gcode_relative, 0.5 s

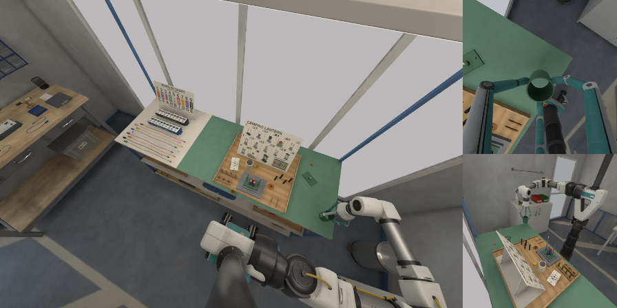R 381 -456 153, 0 0 -100, -100 3 0, 53, tips 0 -32 199, 29 17 199, -28 17 199. Base. Camera 33 14 1136, 43 21 -88, 42 -91 -1

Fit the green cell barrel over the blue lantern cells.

G91 G1 X7.0 Y103.1 Z50.7 A-0.1 B-0.1 C0.2 S38.3
